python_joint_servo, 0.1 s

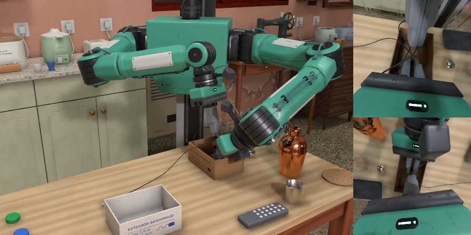R joints 87 0 -77 80 -104 86 15, 598 179 921, 19 25 -95, 89 -45 6, 0. L joints 95 36 -111 71 143 -90 68, 609 197 843, -53 -48 -70, -67 74 0, 11. Torso joints 504. Camera 1542 287 1308, -91 -21 -35, -22 97 0
right.servo_j([1.513, -0.007, -1.346, 1.402, -1.818, 1.496, 0.269])
right.gripper.move(0.000)
left.servo_j([1.658, 0.633, -1.931, 1.236, 2.503, -1.568, 1.187])
left.gripper.move(0.011)
torso.move(0.504)

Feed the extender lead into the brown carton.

right.servo_j([1.469, 0.046, -1.363, 1.558, -1.869, 1.455, 0.314])
left.servo_j([1.658, 0.632, -1.931, 1.236, 2.503, -1.568, 1.188])
left.gripper.move(0.007)
